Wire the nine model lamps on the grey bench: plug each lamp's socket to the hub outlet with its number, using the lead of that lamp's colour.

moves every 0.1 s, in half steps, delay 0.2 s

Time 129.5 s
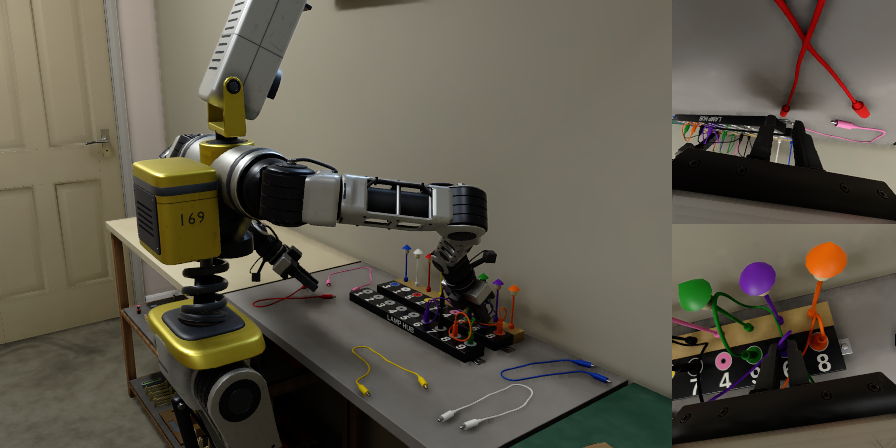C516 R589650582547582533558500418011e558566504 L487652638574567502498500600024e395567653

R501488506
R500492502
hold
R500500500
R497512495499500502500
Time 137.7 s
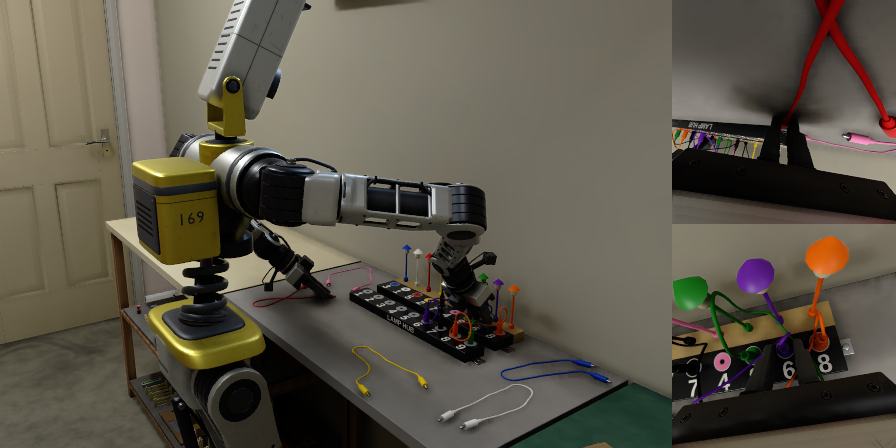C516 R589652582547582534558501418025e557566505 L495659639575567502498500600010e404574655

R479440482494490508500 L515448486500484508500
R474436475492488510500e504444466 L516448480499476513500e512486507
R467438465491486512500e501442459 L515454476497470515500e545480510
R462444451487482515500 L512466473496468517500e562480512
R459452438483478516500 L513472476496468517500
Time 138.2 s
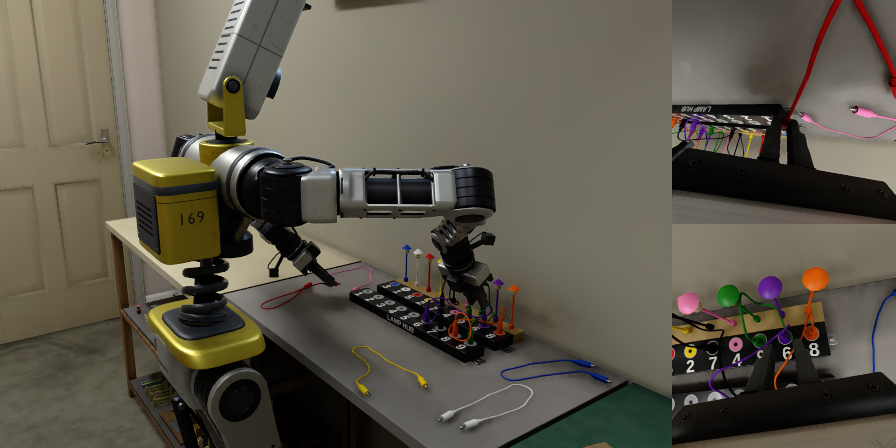C516 R584638578539586533564500423025e559555498 L499647635569572511484499599010e408568657

R454458429483476516500 L507482476494468518500
R453462423481476517500 L507486478493468516500
R453466421479476517500 L507490476493468516500
R453468421479476517500e482480441 L507494476493468514500
R450468419479476515500e479478447 L505496476491466514500
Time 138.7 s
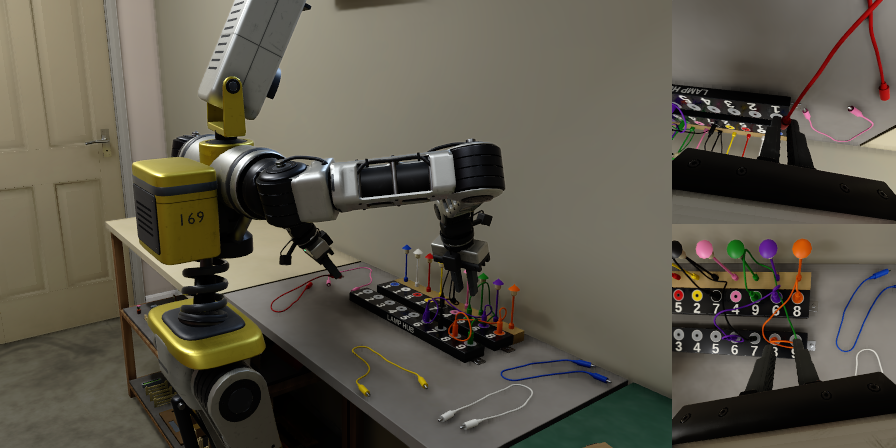C516 R574626563523594527577500436025e557544481 L502641629553582524458500591010e425566658

R450470419478476513500e479490445 L505498476489466515500
R450476419478476511500e479510445 L505498476489468513500
R453484423478478511500 L505500476488468511500
R460492435483484508500 L505502476488468511500
R468498452487488505500 L505502476486468511500
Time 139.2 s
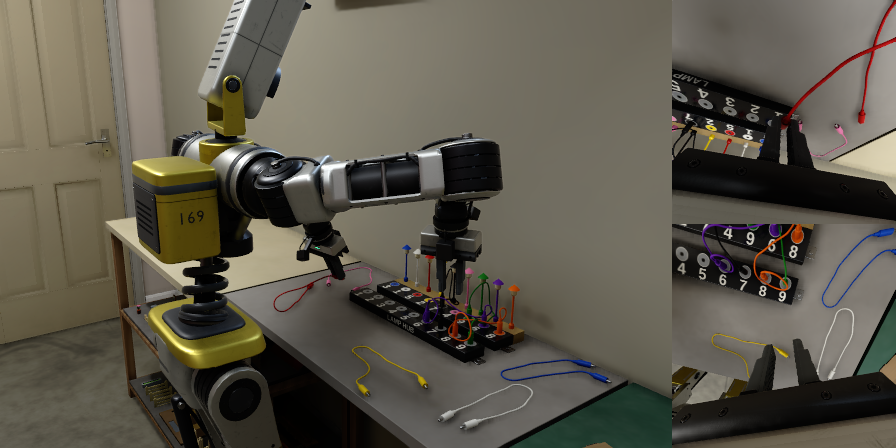C516 R560616538505599509590500457025e552541464 L504639622530591530430500571010e440568656

R483500473 L507502478486470509500
R496500491 L508500480486470509500
L510500479485468508500
L511500479483468508500
L512500481483468506500
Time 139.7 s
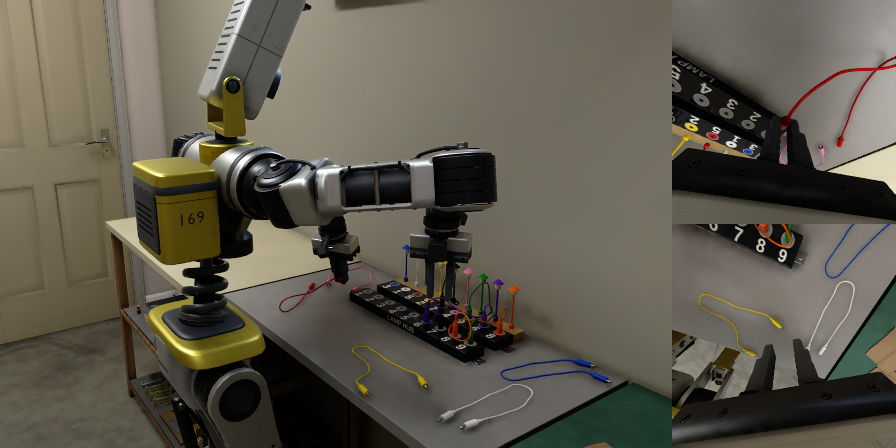C516 R553615527501600500594499466025e549543457 L505640616514596525413500550010e449571653

L514500482484468504500
L516500482484468504500
L516498482482468504500
L519498483482468502500
L521498483482468500500
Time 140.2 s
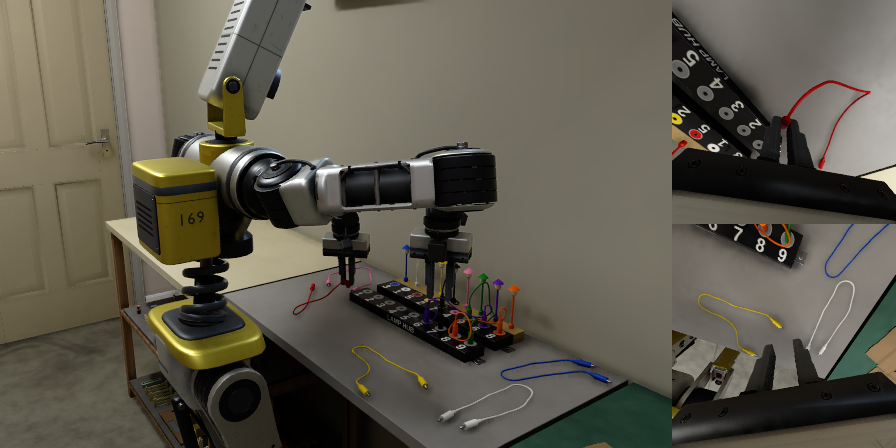C516 R553615527500600500594499466025e549542457 L509640610502599511402500517010e453574650

L521498483484468500500e507504494
L523496484483468498500
L526496488483468498500
L526496488483468496500
L528496487483468496500
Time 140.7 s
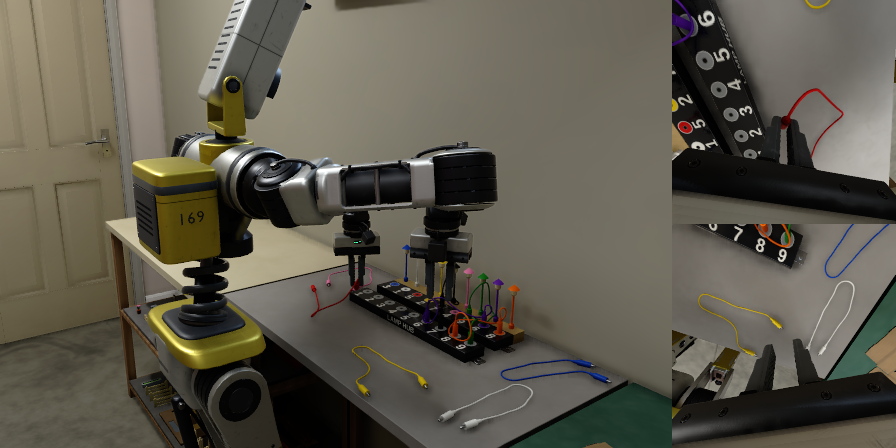C516 R553615527500600500594499466025e549542457 L515639606501600494401500486010e455576649

L530496489484468493500
L532494488484468493500
L532494488484468493500
L533494490484468492500
L533494490485468489500
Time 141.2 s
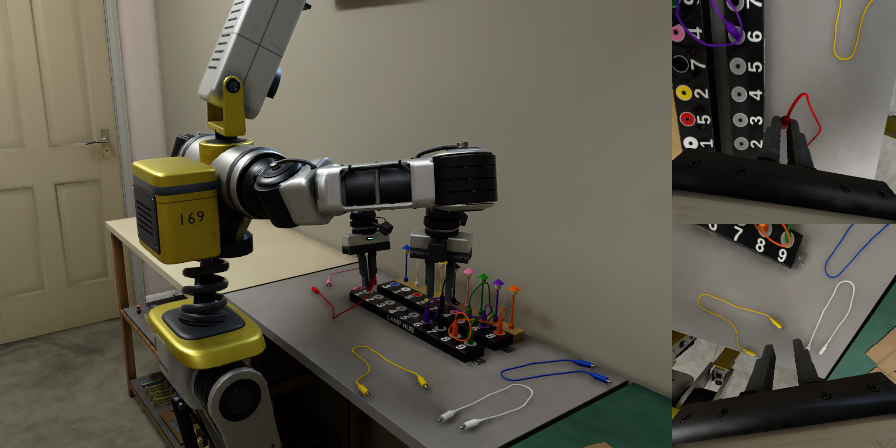C516 R553615527500600500594499466025e549542457 L522638603509598481409501459010e454579648

L535496492487468489500
L535496492487468489500
L535498492487468489500
L535500492489470486500
L533502492489470486500
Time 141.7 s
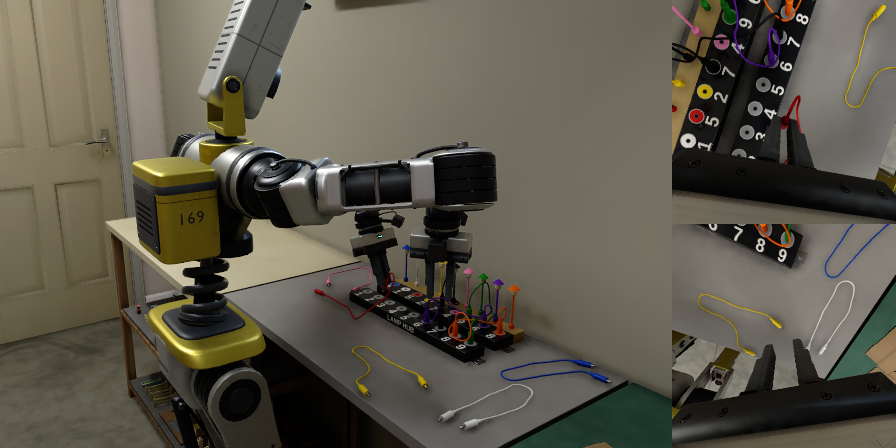C516 R553615527500600500594499466025e549542457 L533636600527592473428500431010e453583647

L533502492489468486500e497514495
L531506493491468486500
L531510493492468483500
L529518493492468483500
L525524494492468483500
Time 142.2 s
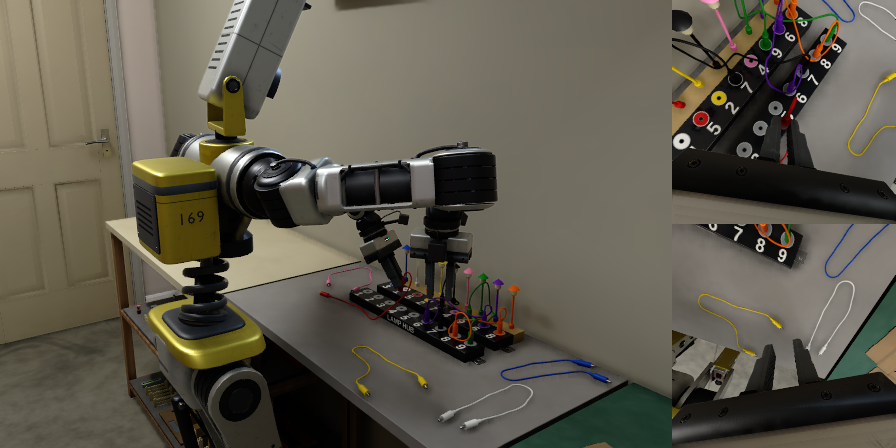C516 R553615527500600500594499466025e549542457 L542637598546585475452500412010e452587645

L519532495494472485500
L514538497497478488500
L508536500498484492500
L504526501499490494500
L502514500
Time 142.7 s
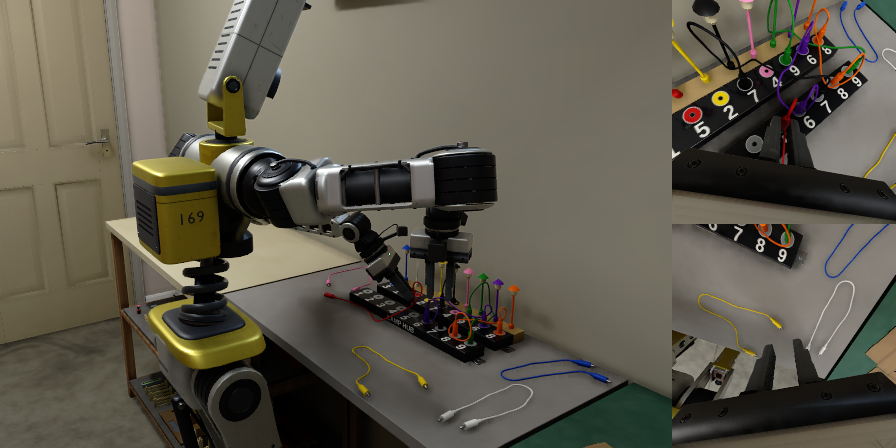C516 R553615527500600500594499466025e549542457 L548644597563576485477500403010e450598639

L500504500500498500500
hold
hold
L496502493500516500500
L494502483500530500500
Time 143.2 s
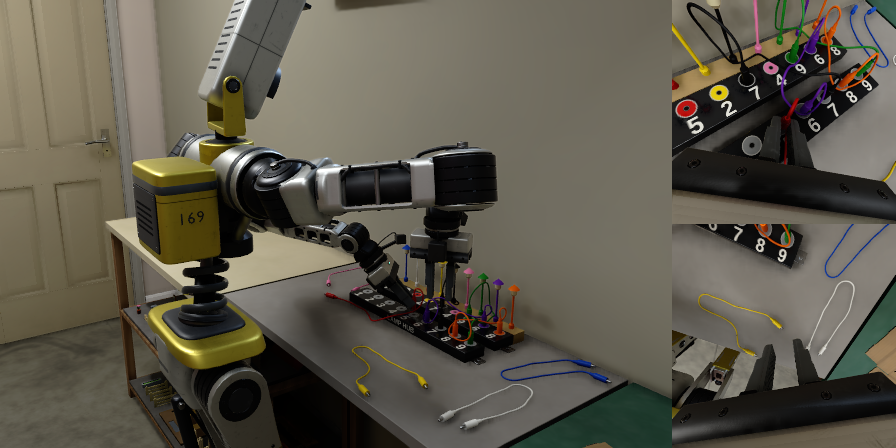C516 R553615527500600500594499466025e549542457 L549648597566574488482500402010e449601637

L493502481500536500500
L494502483500536502500
L499500496500528502500
L504500509500520500500e511474512
L506502515500516500500
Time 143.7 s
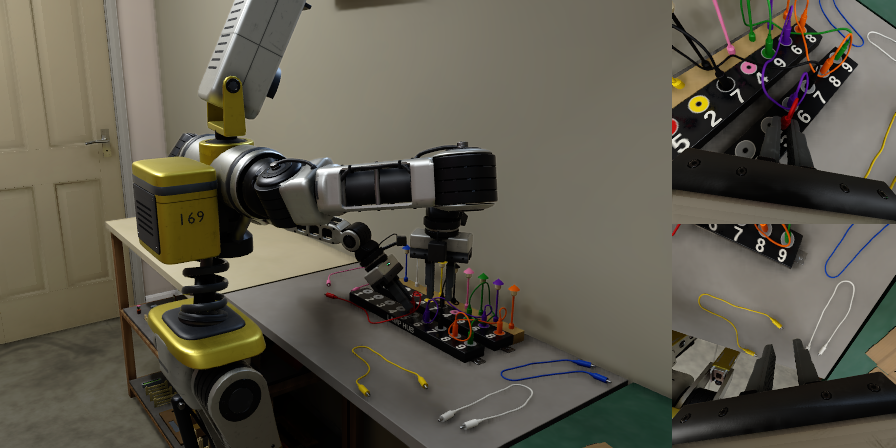C516 R553615527500600500594499466025e549542457 L548649593561575472458500409010e451596640

L506500517500516500500
L506500515500516500500
L506500515500516500500
hold
hold
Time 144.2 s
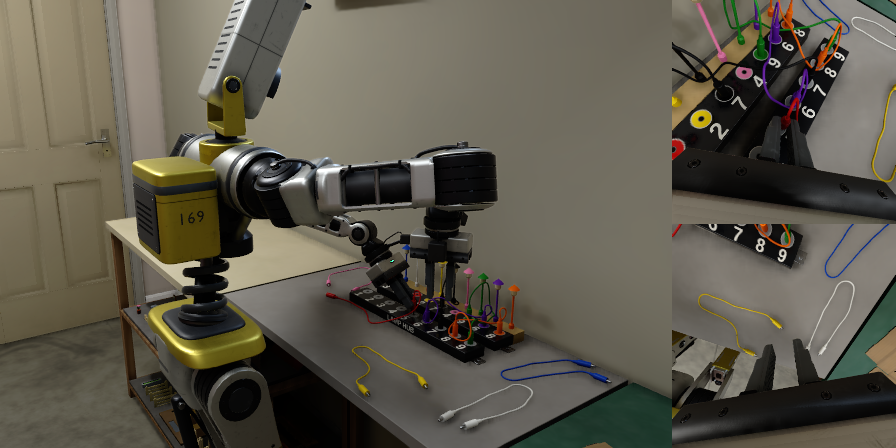C516 R553615527500600500594499466025e549542458 L549649597555575462443500418010e453591642

L500500500
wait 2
L502502500
L502504500
L500508500
L498510500
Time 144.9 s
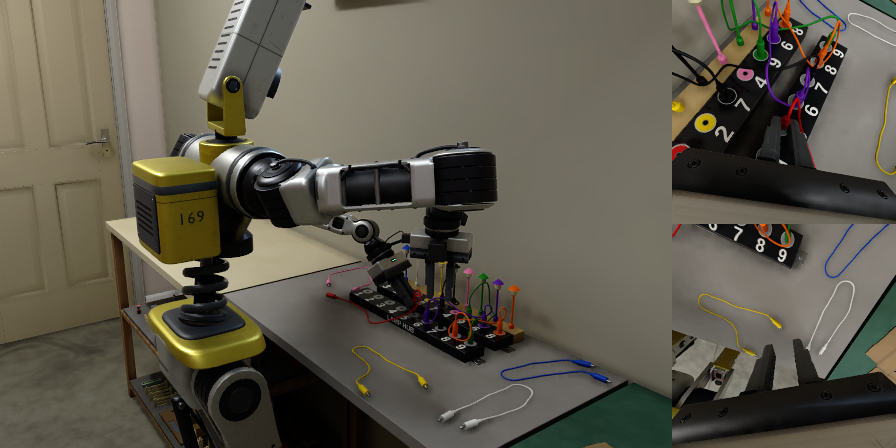C516 R553615527500600500594499466025e549542458 L549649598553575460440500420010e454590642

L498512499502502500500
L498514499
L496518501
L496520501501500504500
L494524501
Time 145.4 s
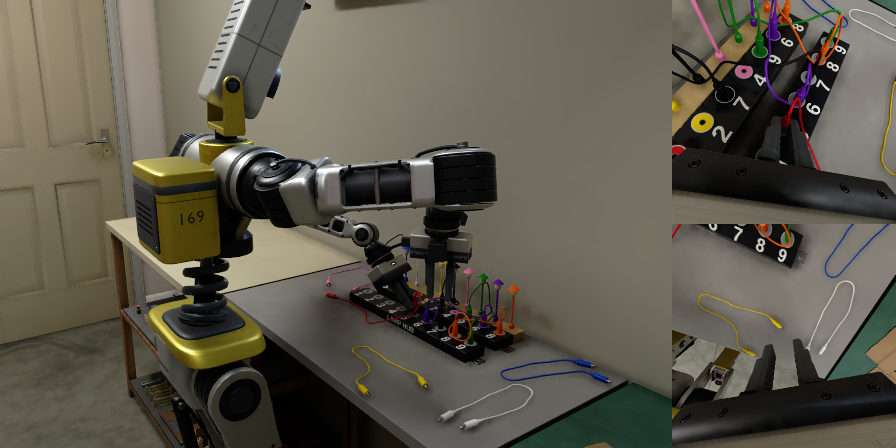C516 R553615527500600500594499466025e549542458 L549651598554575460440501420010e454592641

L492526502503500505500e505500497
L493532504
L491538504
L489546505504500509500
L489552505
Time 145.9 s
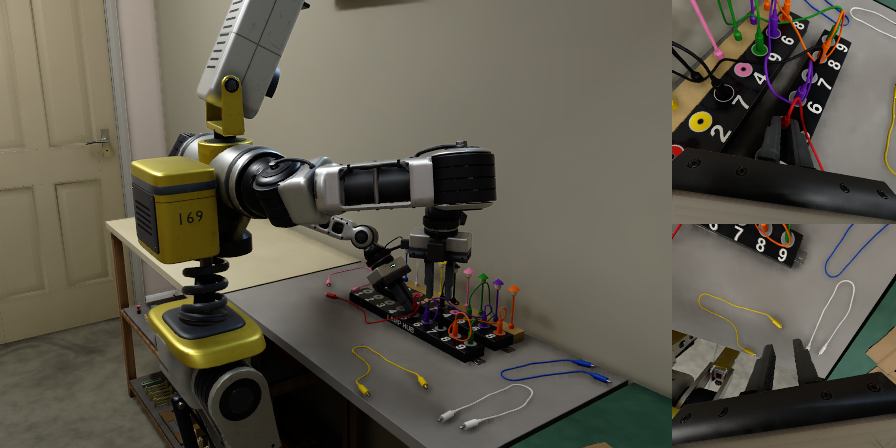C516 R553615527501600500594499466025e549542458 L549652598554574460440502420010e454592641

hold
hold
L493538504502500510500
L497522503502500508500
L500510500501498506500
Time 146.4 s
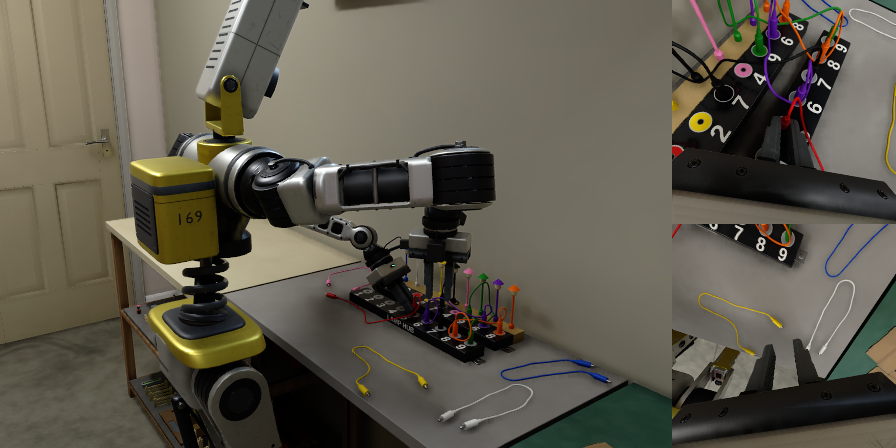C516 R553615527501600500594499466025e549542458 L549652598555573460439502420010e454592641

R502500501 L502498500501498504500
L502496500
L502496500500500500510
L502496500500500498508
hold
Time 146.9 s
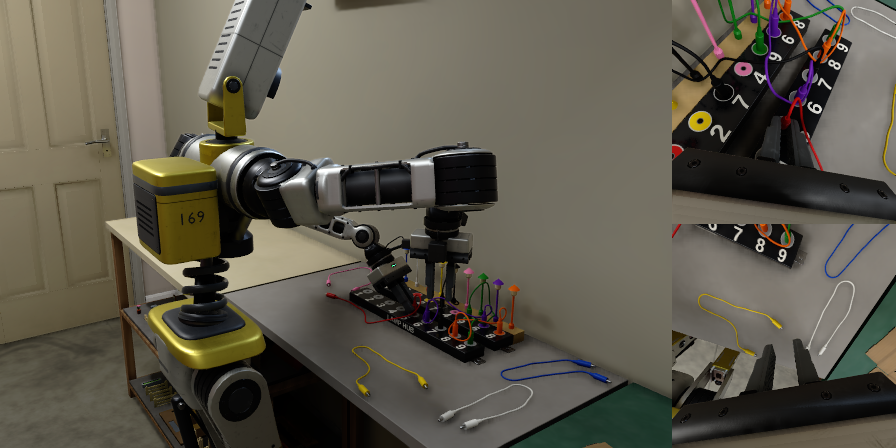C516 R553615527500600500594500466025e549542458 L549652598553575460440501420011e454592641

hold
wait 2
L493484506503502505500
L486466511507502511500
L481452517511502514500
L472444521515502519500
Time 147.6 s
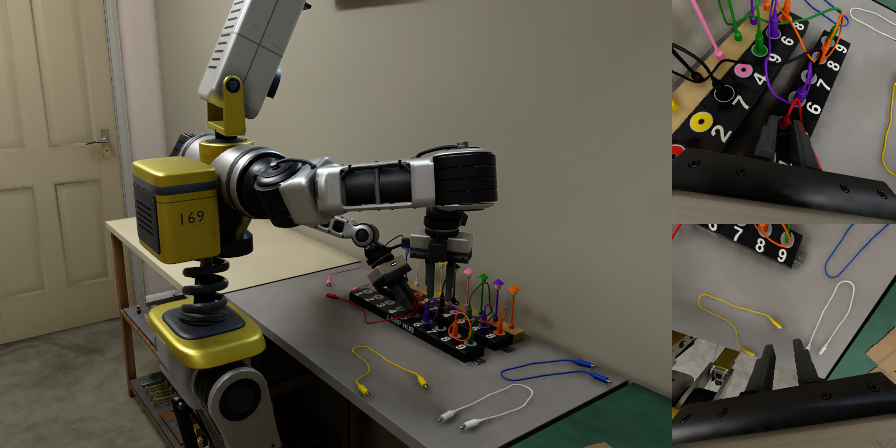C516 R553615527500600500594499466025e549542458 L549651598553575460440501420018e454591642

L465444527520504524500e509442522
L460452532523504528500e512440518
L459464534523504528500
L459474534523506528503
L459484534523506529500
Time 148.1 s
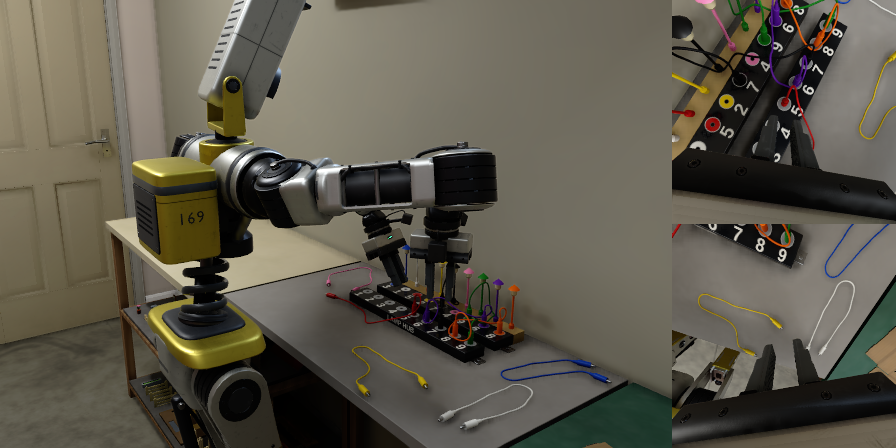C516 R553615527500600500594500466025e549542458 L541636605536589472438501422018e455577648

L458490532525504529500
L459492534525504527500
L459492534525504527500
L459492534525504527500
L459492534525506527500
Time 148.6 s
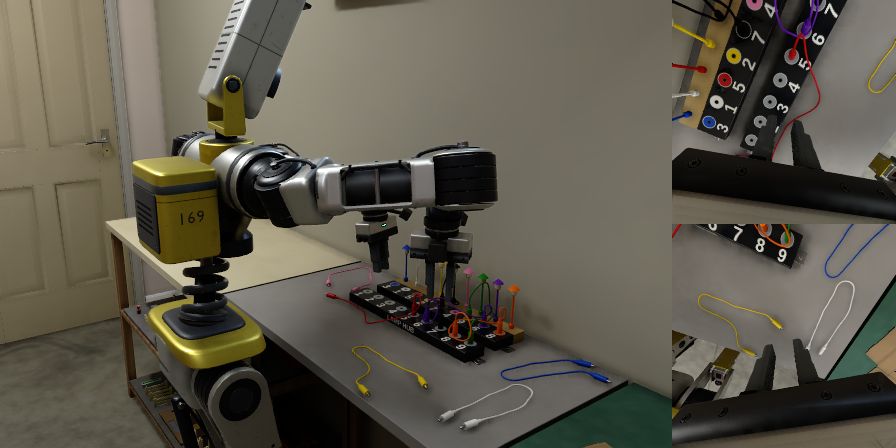C516 R553615527500600500594499466025e549542458 L529631614509599493434500425021e459568648

L459492536525506527500e513474495
L459492534524504525503
L466492529522502522500
L474496520518502516500
L486498511511502510500
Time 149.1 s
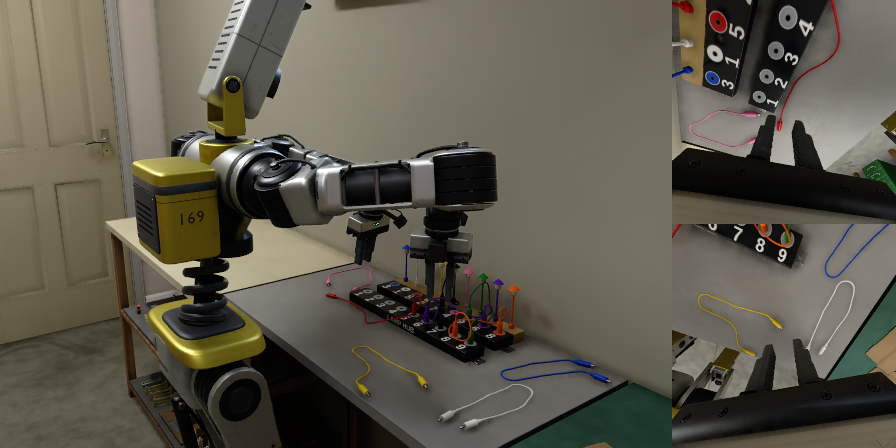C516 R553615527500600500594499466025e549542458 L518629623486598513431500428023e463562647

hold
L500500500
hold
L498502500
L492508508506498507500
L485518514513496513500
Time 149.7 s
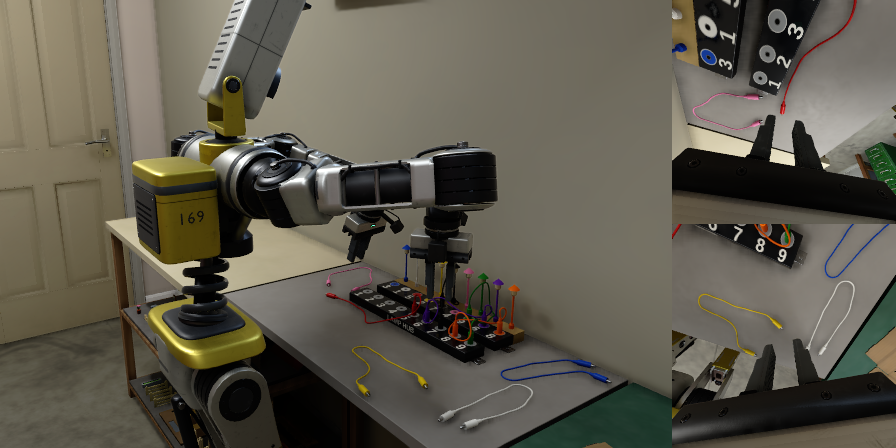C516 R553615527500600500594499466025e549542458 L513628626476594524430500429024e464561646

L480530519521496520500
L476540522524494523500
L475546524527494527500e535522465
L476548522525494527500e541516457
L483556516522494522500e537530454
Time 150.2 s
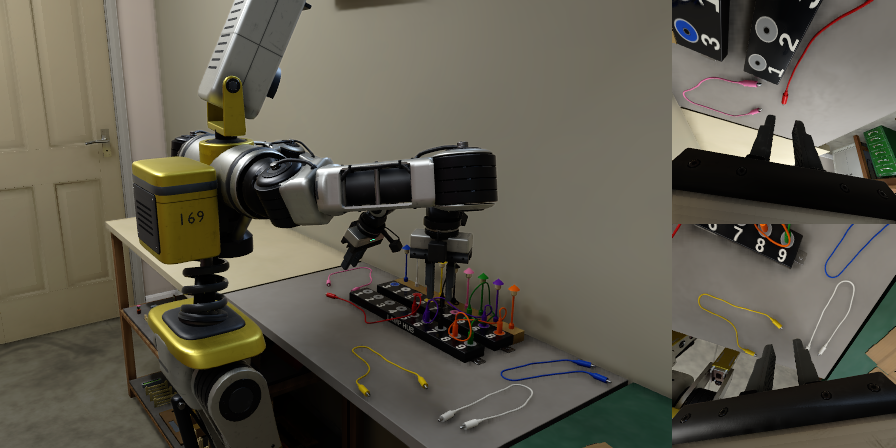C516 R553615527500600500594499466025e549542458 L508636631459584536433500426024e469565642

L488564511518496516500e528546454
L493556506511498512500
L499540502506498507500
L500522500503498503500
hold
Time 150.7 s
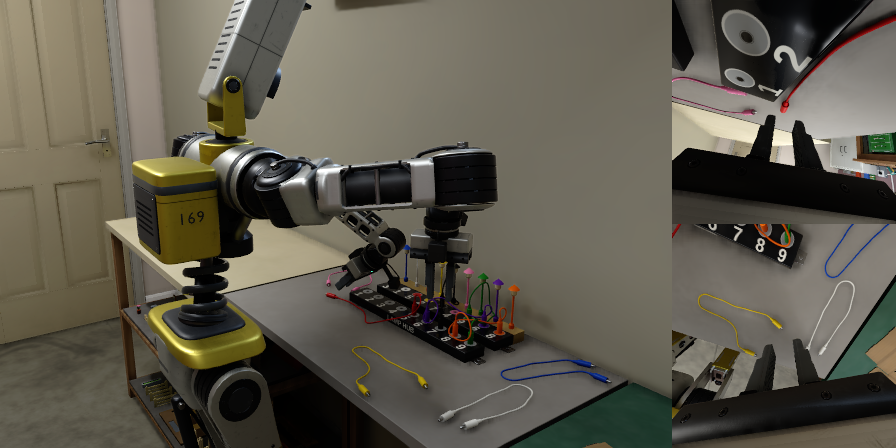C516 R553615527500600500594499466025e549542458 L505650634444569546436500423024e478574631

hold
hold
L485506516
L468514530
L466520531
L474522522
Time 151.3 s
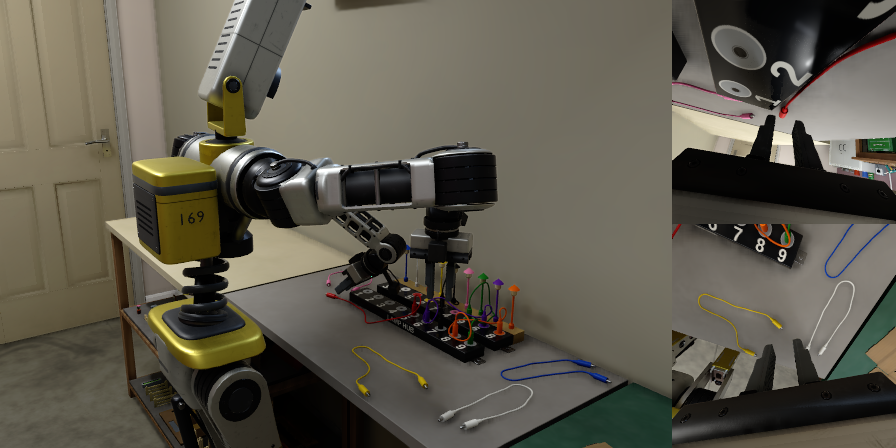C516 R553615527500600500594499466025e549542458 L504653634443567547437500423024e478576630

L484522512502502500500
L493522506
L499514502500500500500
L500506500
hold
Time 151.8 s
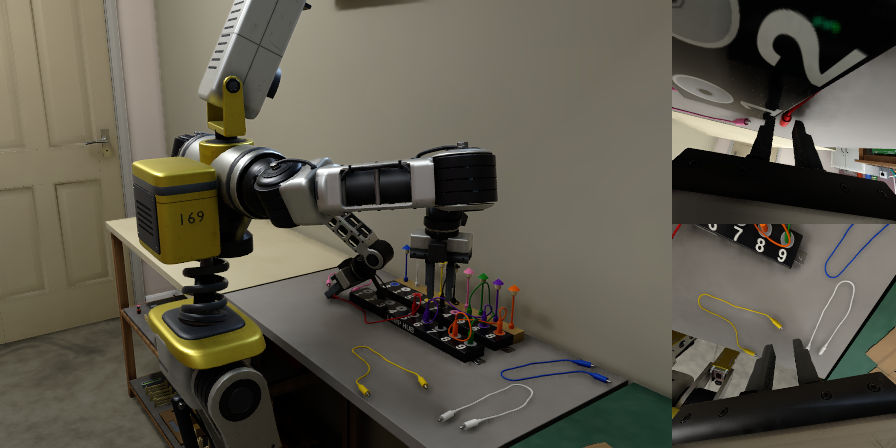C516 R553615527500600500594499466025e549542457 L497659640443567548436501423024e474579633

L500502500500500500476
hold
hold
hold
hold
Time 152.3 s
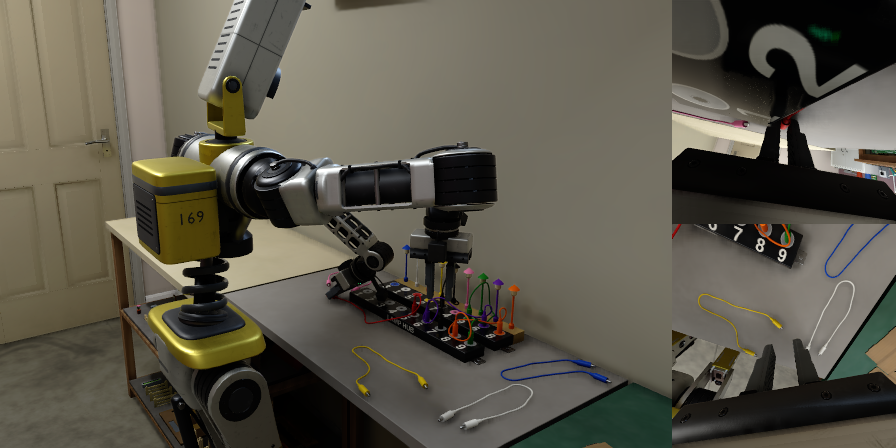C516 R553615527500600500594499466025e549542458 L497659640443567548436500423010e474579633

hold
R497504503493496504500 L504486501498498499500
R493510506485490506500 L508468498497498495500
R490516511479486507500 L512454497494496493500e495460522
R488520509475484508500 L514446497492494492500
R488526509473484508500 L519440495491492490500
